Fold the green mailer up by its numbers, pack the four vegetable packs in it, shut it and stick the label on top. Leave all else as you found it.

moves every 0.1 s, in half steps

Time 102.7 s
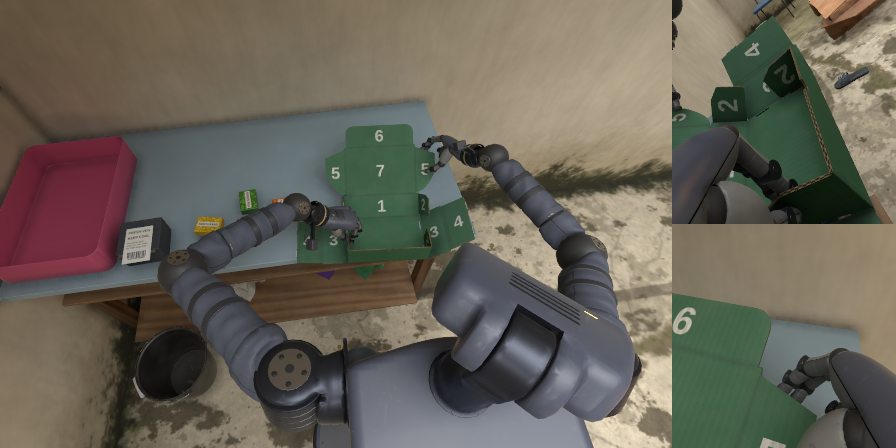C558 R562711444441580509495484599062t515508624i524585625m506586625r490540566l479539559e629680344 L501729385516599503403516482000t514461624i524452625m507447626r490457556l478459551e416663329

R503456442522500501500
R501456440518498501500
R501462440512498501500 Lt513468484m497521486
R501466438506500502500
R501470436
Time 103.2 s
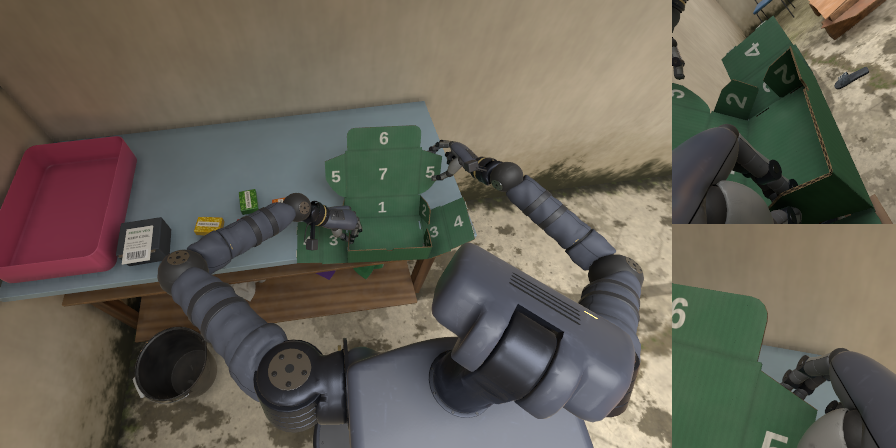C558 R563700427440577521495470595062t515508624i524586625m506586625r490540566l479539559e643681332 L501729385516599503403516482000t514461624i524452625m507447626r490457556l478459551e416663329

R501474438
R501484446500498500500
R502490456
R500492462
R500496464
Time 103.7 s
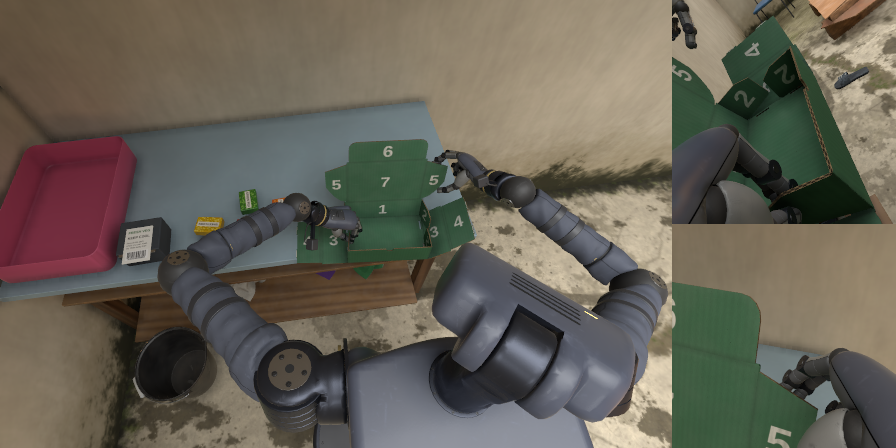C558 R563695413440577522495469595062t515508624i524586625m506586625r490540566l479539559e650681324 L501729385516599503403516483000t514461624i524452625m507447625r490457556l478459551e416663329

R500496466i501500501
R501496468
R501498482
R500502494
Ri500498500
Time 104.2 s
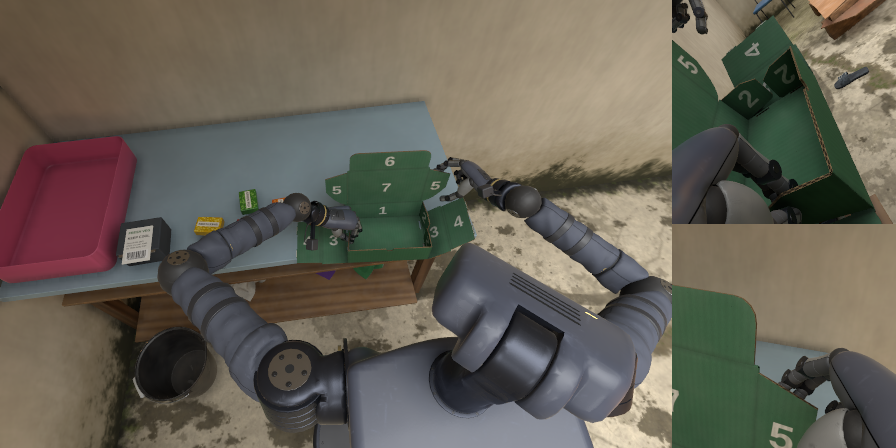C558 R564694406440577522495469595063t515508624i525587626m506586625r490540566l479539559e653680320 L501729385516599503403516483000t514461624i524452625m507447625r490457556l478459551e416663329

hold
Ri499498499 L498518498498500500500t514470485i495515493m498520487
L496518502486498495500t514473488i495513494m498518488
Ri499498499 L496520504473496489500t513476490i496512495m498517489
L496520504467496488500t512478491i497511495m499516490
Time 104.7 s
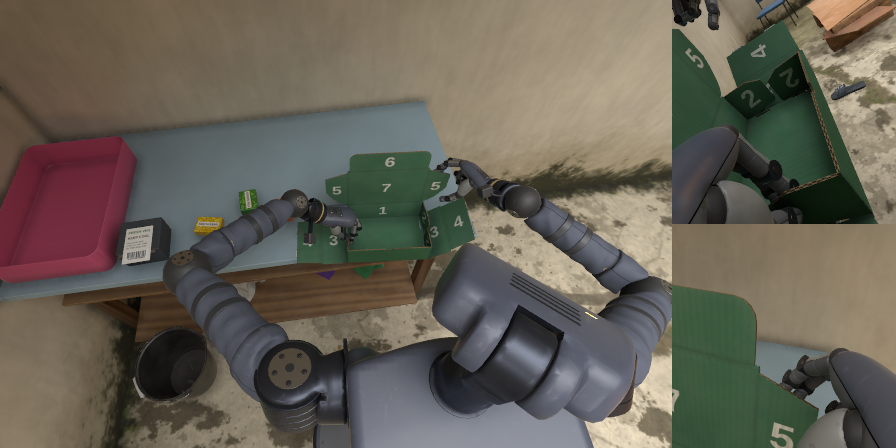C558 R563694406440577521494469595062t515508624i524585625m506586625r490540566l479539559e653680320 L501729385521597491404519479000t514461624i524451625m506447625r490457556l478459551e418665330

L496520504467496488500t503479492m499511495
L496522504469498489500t503480492m499510495
L496524504474500491500t504481493i495510496
R500502504 L498524502478502493500
Ri500500501 L500524502480502493500t504483494m499511495
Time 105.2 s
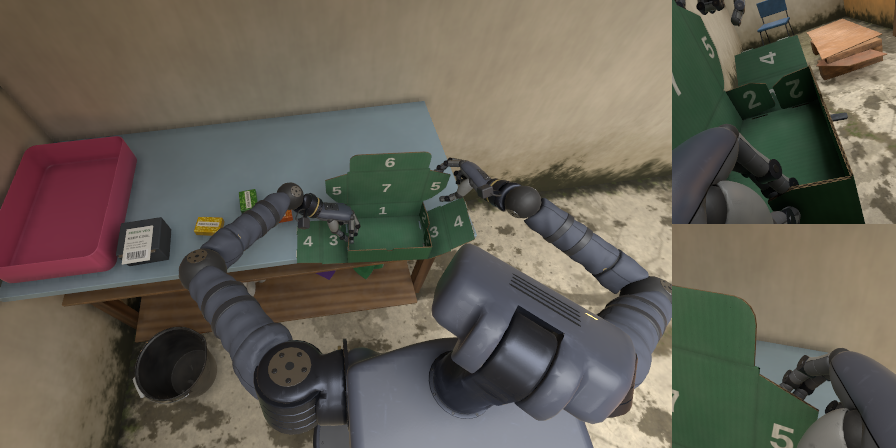C558 R563694406440577521494469595062t515508624i523585625m506586625r490540566l479539559e653680320 L500729385529591469406522475000t513460623i525449626m506446625r490457556l478459551e423670333

hold
Lm500510495
hold
Lt504484494
L500520500
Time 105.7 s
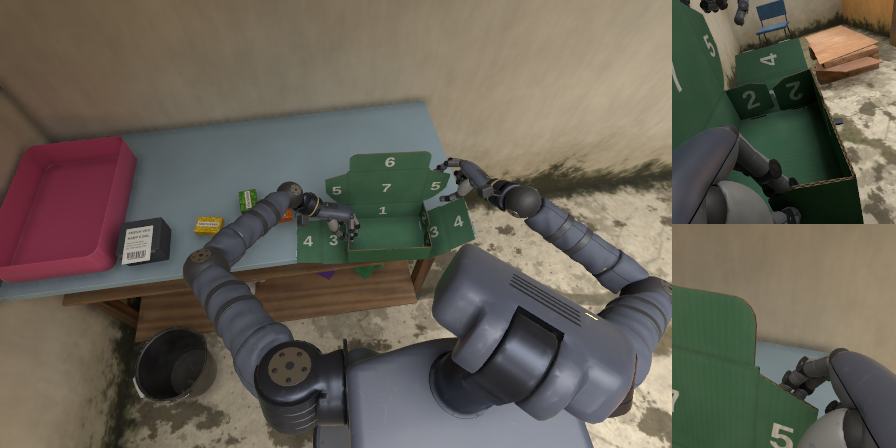C558 R563694406440577521494469595062t515508624i523585626m506586625r490540566l479539559e653680320 L501729386530589467406522474000t513460623i525449626m507446625r490457556l478459551e424671334

L500510496508496506500e486488491
L500500492520490509500e465474476
L496498492526482509500
Ri500500499 L490498492524476507500i497510496
L484498493514470503500
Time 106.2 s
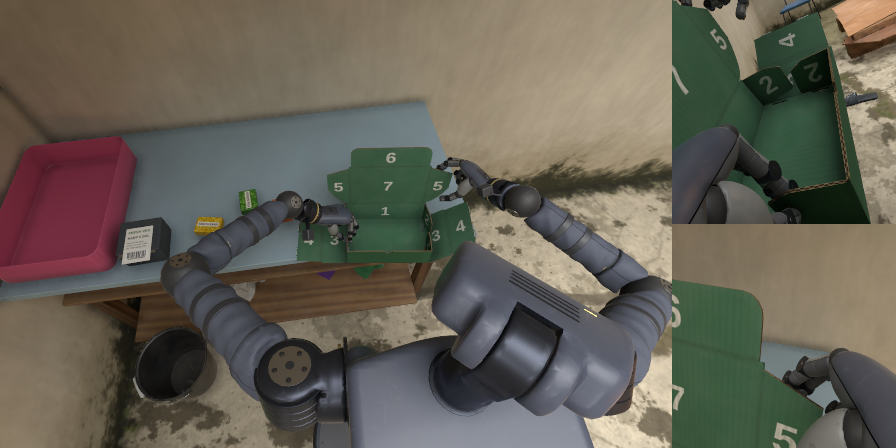C558 R563694407440577521494469595062t515508624i523585625m506586625r490540566l479539559e653680320 L499729385526596487409520464000t513461624i524451625m508446626r490457556l478459551e417665328

L482500493504466500500
L480502495496468496500
L482504497492474494500
Ri500500501 L488506499488486493500
L494506500483496489500i497507497m498511495
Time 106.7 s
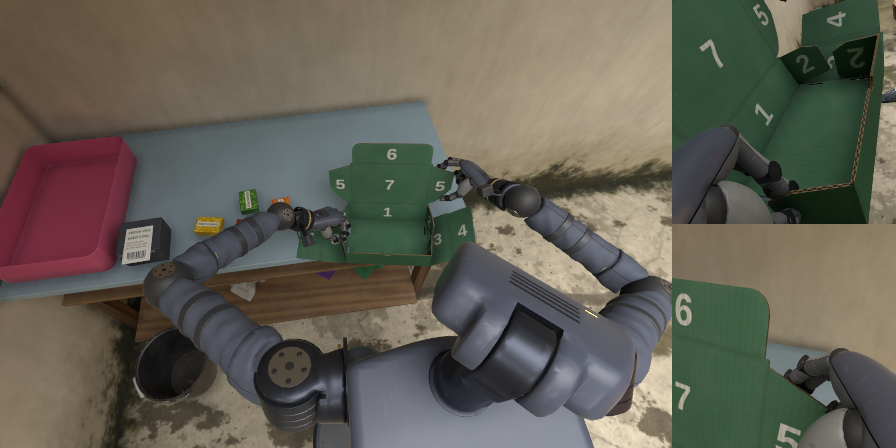C558 R563694407440577521494469595062t515508624i523586625m506586625r490540566l479539559e653680320 L495728385532594488419520445000t513461624i525452625m508446626r490457556l478459551e411663322

L498504502481500485500
L500504504483504487500
L508502504490516490500
L516500503496526496500e530510535
L522502503500532500500
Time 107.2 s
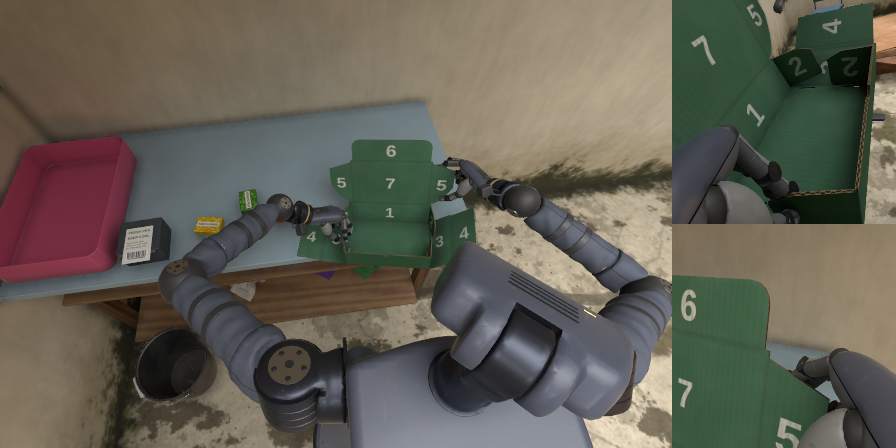C558 R563694407440577521494469595062t515508624i523586626m506586625r490540566l479539559e653680320 L496729385537589474415521451000t511461623i525452625m507447626r490457556l478459551e415668326

L524500503502532500500t507482494
L522500503500532500500
Ri500499499r500500501 L520502501502530500500
L514508501510516504500
L506514500520502509500
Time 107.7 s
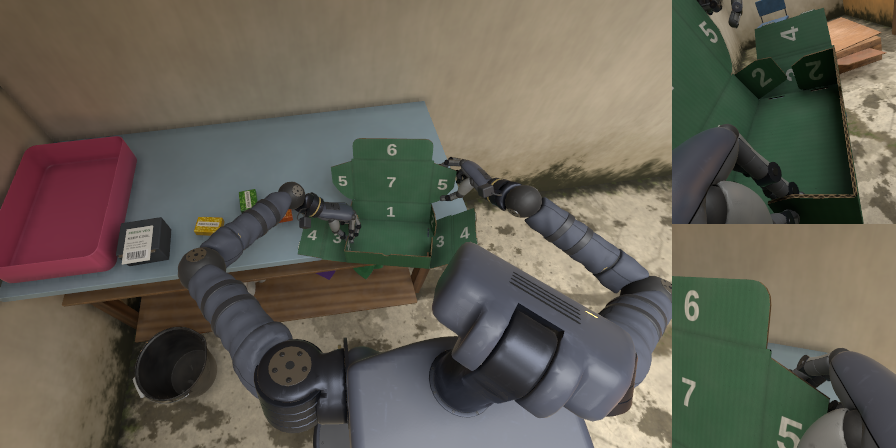C558 R564694407440577522495469595062t515508624i523586625m506586625r490540566l479539559e653680320 L501729385527592473405521475000t511462624i524453625m507446626r490457556l478459550e423669333

Ri501499500 L498518496527496511500
L496518494524496509500
L498518494516496505500i498505498m498512493l500499500e485492489
hold
hold
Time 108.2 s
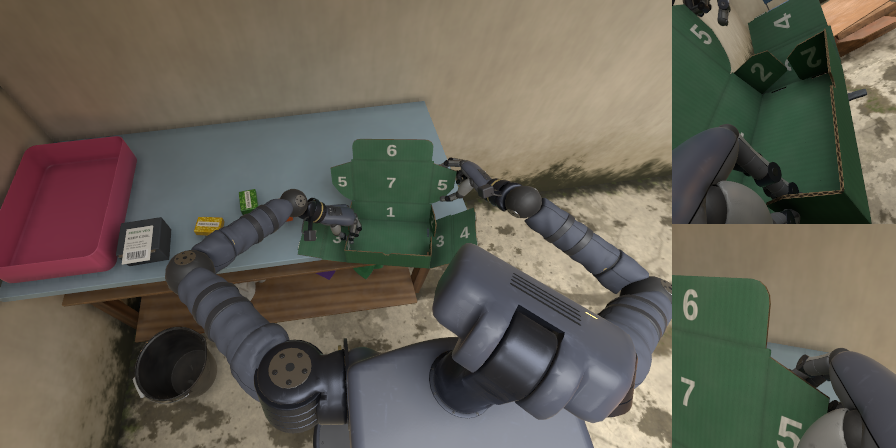C558 R564694406440577521495469595062t515508624i524585625m506586625r490540566l479539559e653680320 L501729385523597488405520476000t512461624i524453625m508446626r490457556l478458550e418666330

Ri500499501 L496516498
R500502504 L498516498500500502500
R510506510r499501500 L500514498502500506500
R523512515500502500500i499499500e510488494 L504512498504500510500
R529514519500504500500i499500500 L506512498505498514500
